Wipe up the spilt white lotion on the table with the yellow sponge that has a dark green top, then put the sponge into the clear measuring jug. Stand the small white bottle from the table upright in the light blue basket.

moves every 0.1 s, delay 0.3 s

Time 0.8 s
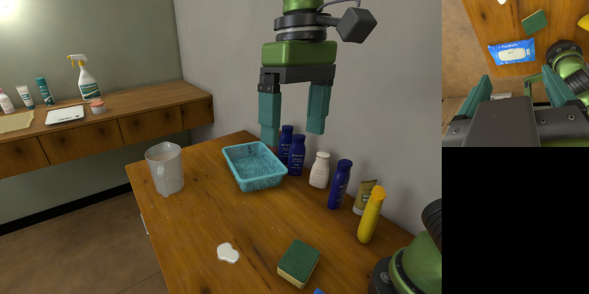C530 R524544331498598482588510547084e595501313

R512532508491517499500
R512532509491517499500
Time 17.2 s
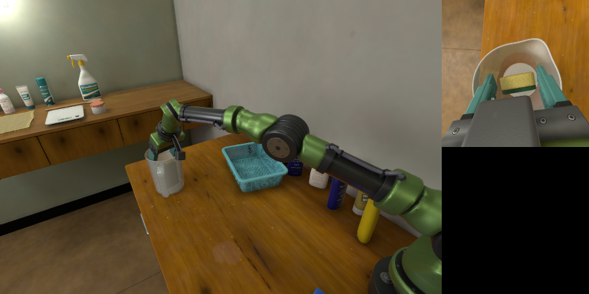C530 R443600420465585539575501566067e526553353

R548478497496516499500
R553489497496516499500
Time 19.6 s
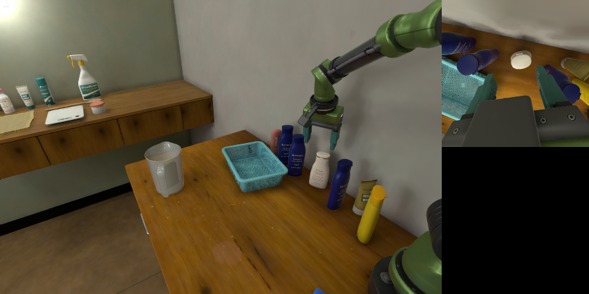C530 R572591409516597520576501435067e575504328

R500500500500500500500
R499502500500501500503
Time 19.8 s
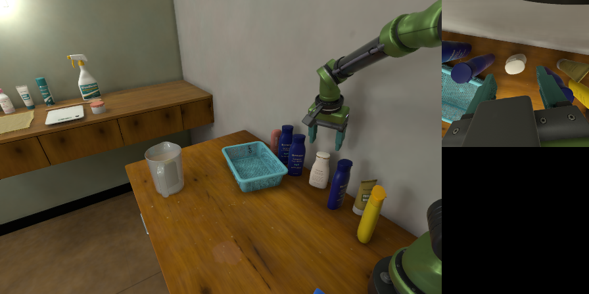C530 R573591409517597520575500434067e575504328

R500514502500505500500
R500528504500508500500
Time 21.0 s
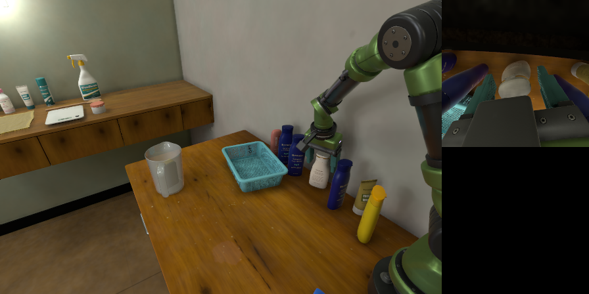C530 R574612411519597518569500428070e564509339

hold
hold
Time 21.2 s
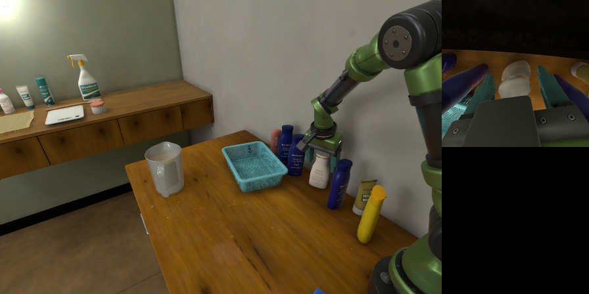C530 R574612411519597518569500428070e564509339

hold
hold
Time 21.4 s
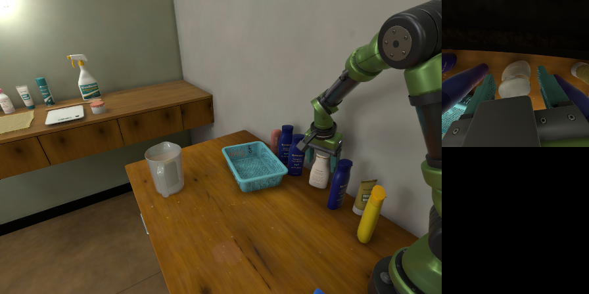C530 R574612411519597518569500428070e564509339

hold
hold
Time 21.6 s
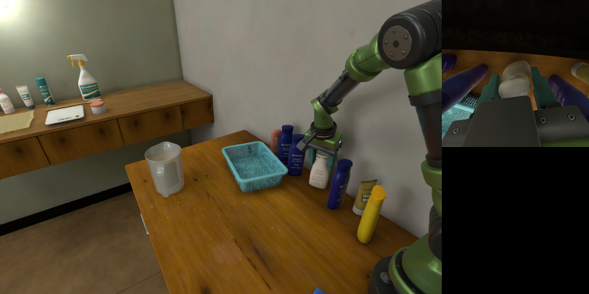C530 R574612411519597518569500428047e564509339

hold
R498488499
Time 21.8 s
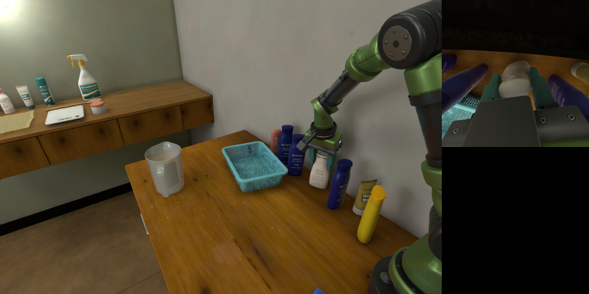C530 R574612411519597518569500428046e564509339

R495475498
R489465497
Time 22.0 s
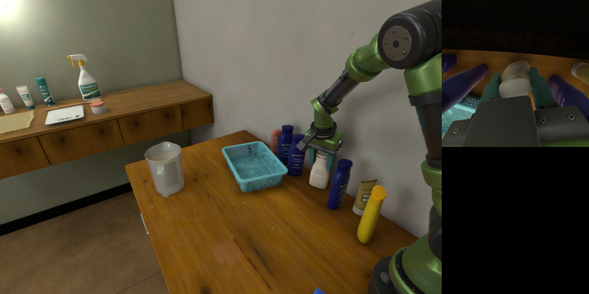C530 R574612411519597518569500428046e564509339

R481461495
R470466496
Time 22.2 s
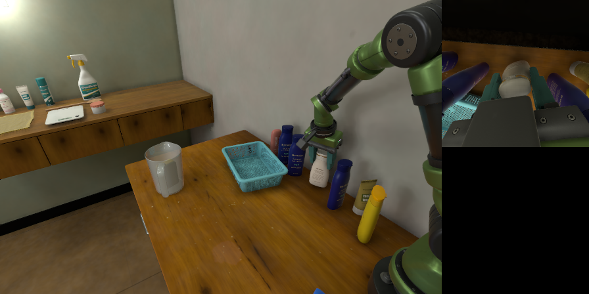C530 R574609411519597518570500428046e565509338

R460476498
R454487504
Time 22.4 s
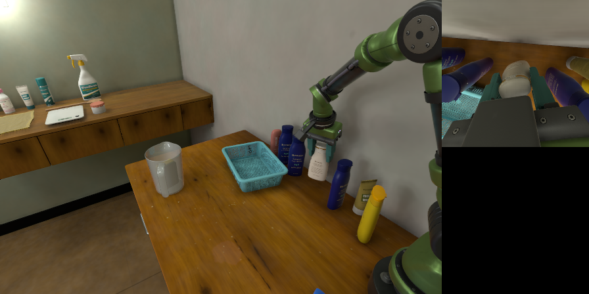C530 R571601410519597518569500428046e568507334

R452494511
R453497518
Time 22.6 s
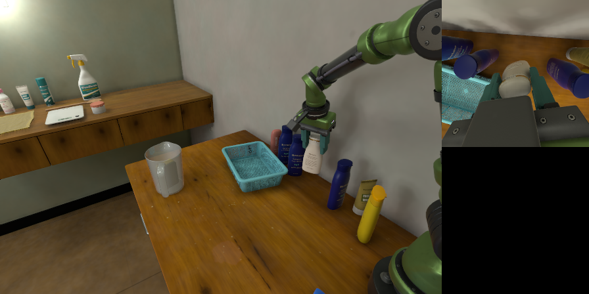C530 R561593410519597518569500428046e568506330

R455498523
R457498527
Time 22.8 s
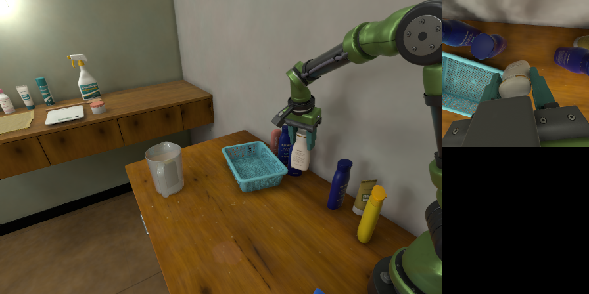C530 R551591412519597518569500428046e562508333

R459499528
R461502528
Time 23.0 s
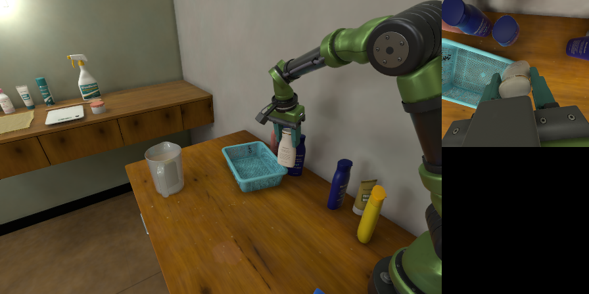C530 R544591416519597518569499428046e559510335

R464505526
R474511519
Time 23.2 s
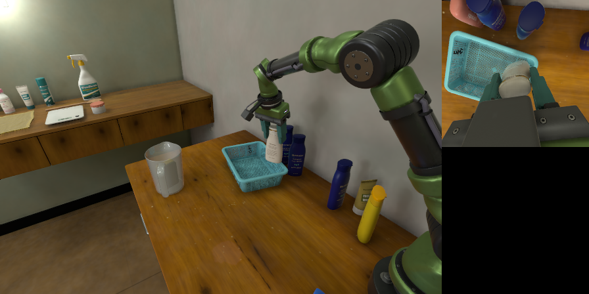C530 R535591422519597517569499428046e552515340

R486515512
R494511505
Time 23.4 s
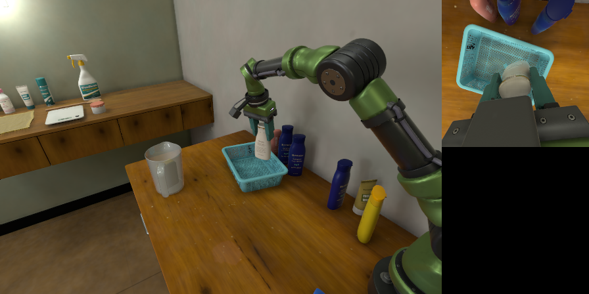C530 R527591428519597517569499428046e547522346

hold
hold
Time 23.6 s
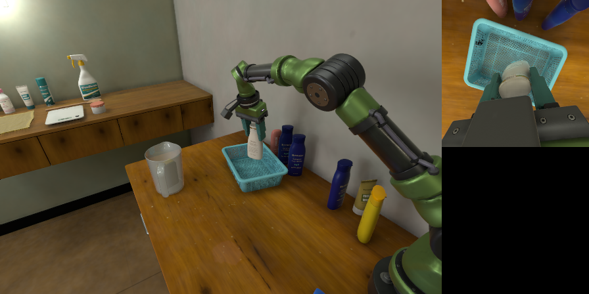C530 R522594432519597517569499428046e543528351

hold
hold
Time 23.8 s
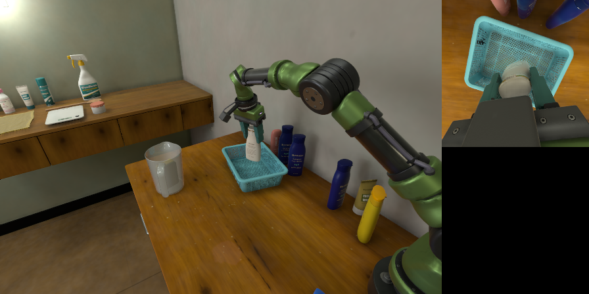C530 R521596433519597518569500428046e542530352

R501510501
R501521501
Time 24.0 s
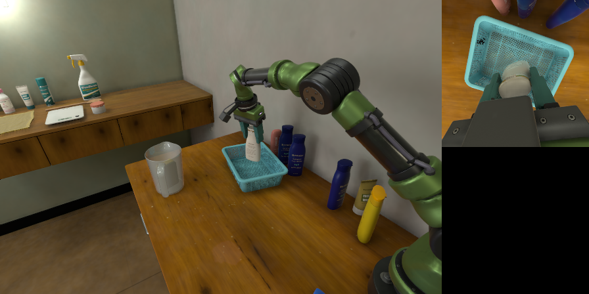C530 R521596433519597518569500428046e542530352

R500526500
R499524500
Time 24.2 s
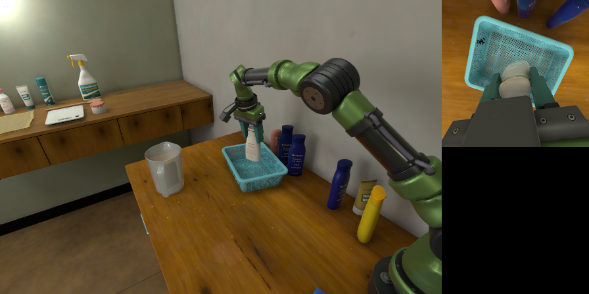C530 R521596433519597518569500428046e542530352

R500520500
R500516500
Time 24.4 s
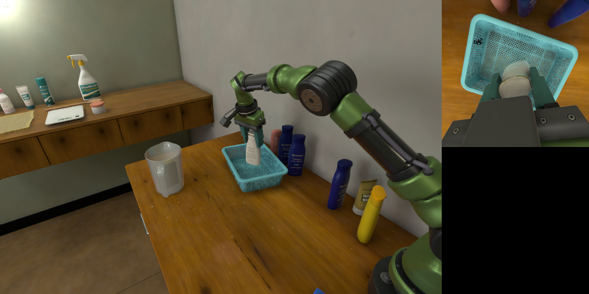C530 R521602433519597518569500428046e542531353

R500512500
R500508500
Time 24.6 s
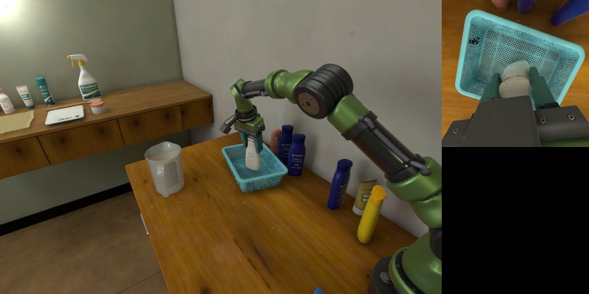C530 R521607433519597518569500428046e541532353

hold
hold
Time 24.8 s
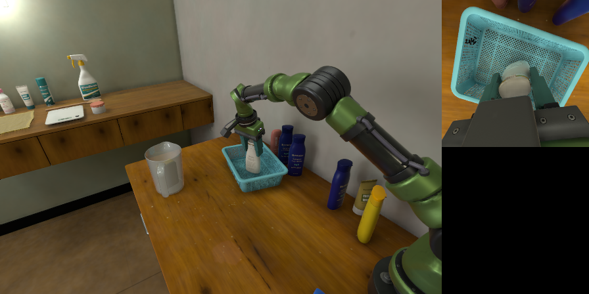C530 R521611433519597518569500428046e540534354

R500501499500500500530
hold
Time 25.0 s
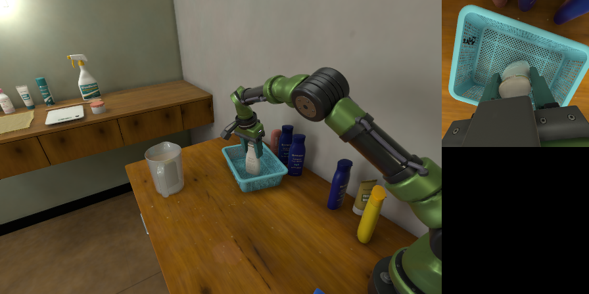C530 R521611433519597518569500428046e540534354

hold
R500501500
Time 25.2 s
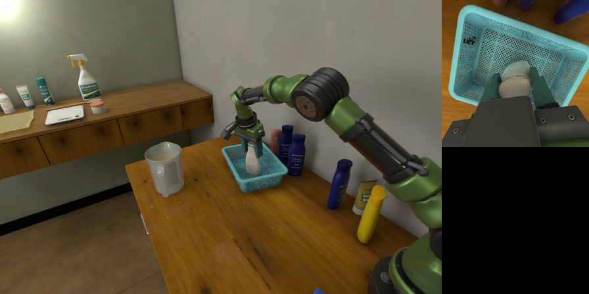C530 R521611433519597518569500428046e540534354

hold
hold
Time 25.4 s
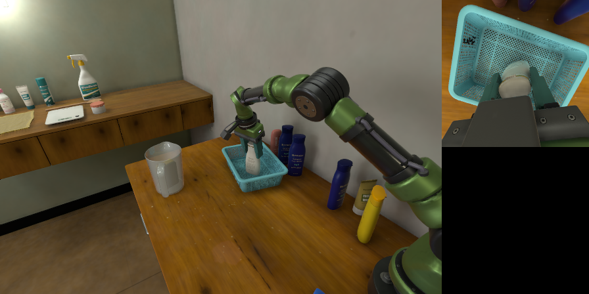C530 R521611433519597518569500428053e540534354

hold
hold
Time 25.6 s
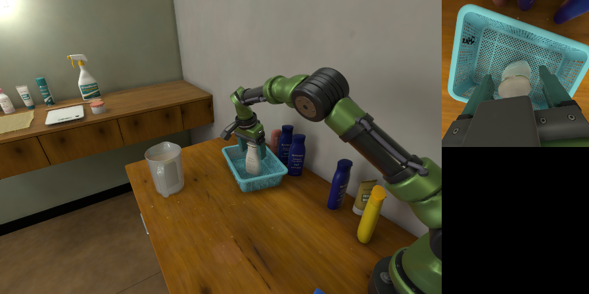C530 R521612433519597518569500428076e540534354

R499484499
R498467498
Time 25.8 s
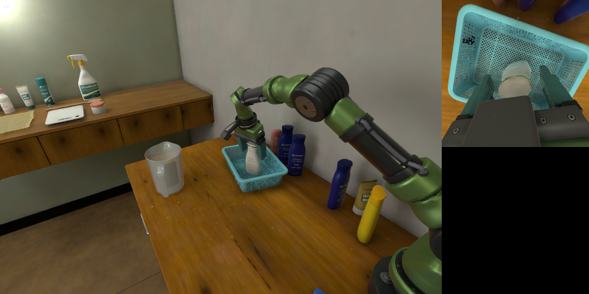C530 R521612433519597518569500428076e540534354

R497455498
R497453497
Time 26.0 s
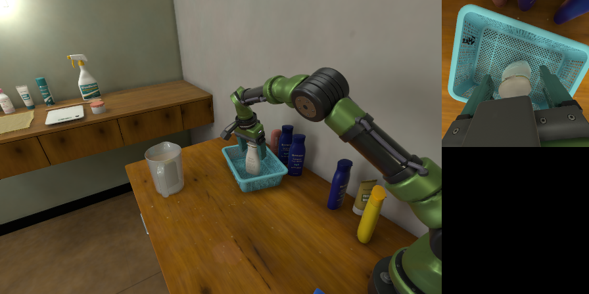C530 R521611433519597518569500428076e540534354

R498458497
R499467498
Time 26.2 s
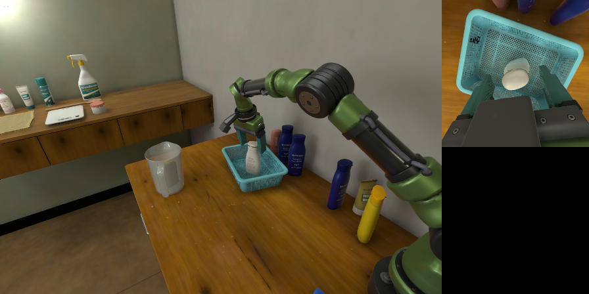C530 R520602432519597518569500428076e541532353

R499482499
hold
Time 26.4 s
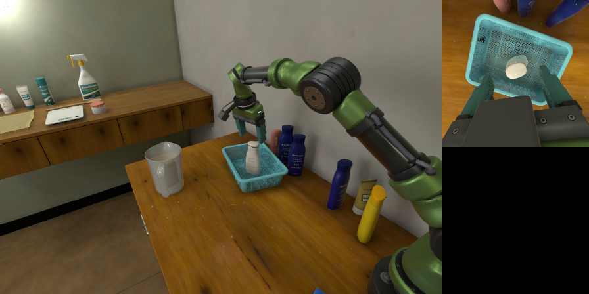C530 R520592432519597518569500428076e542529352

R500500500
hold
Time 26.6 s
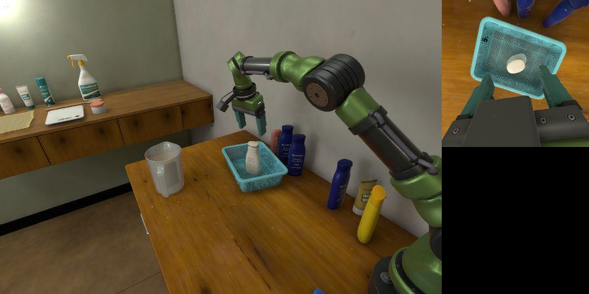C530 R519586431519597518569500428076e543528351

hold
hold
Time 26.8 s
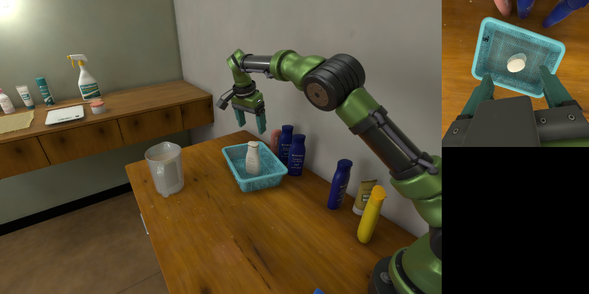C530 R519585431519597518569500428076e544528351

hold
hold
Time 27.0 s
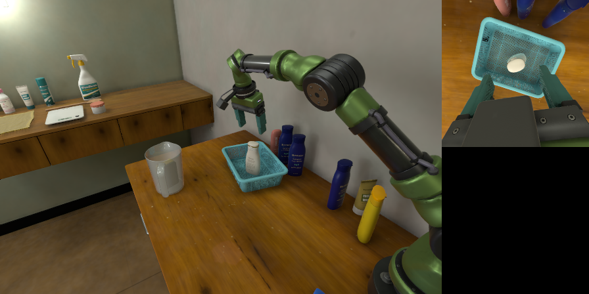C530 R519585431519597518569500428076e544528351

hold
hold
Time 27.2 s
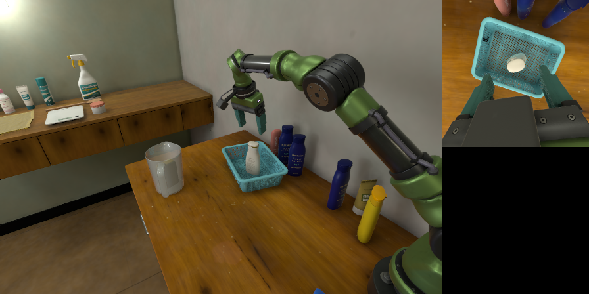C530 R519585431519597518569500428076e544528351

hold
hold
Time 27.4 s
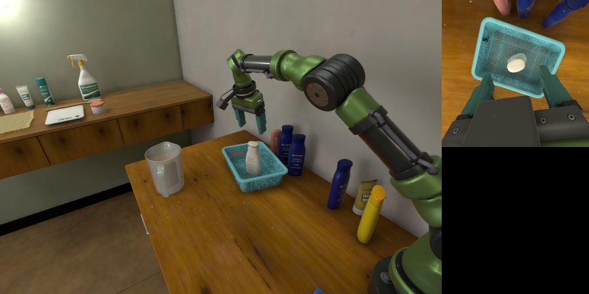C530 R519585431519597518569500428076e544528351

hold
hold
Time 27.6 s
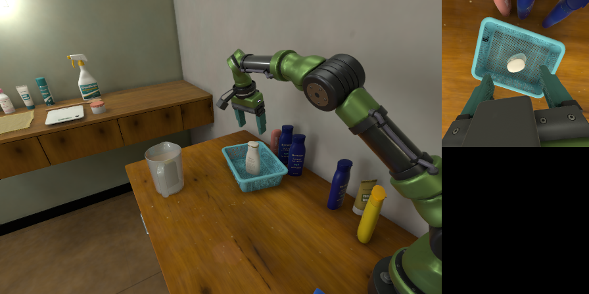C530 R519585431519597518569500428076e544528351

hold
hold
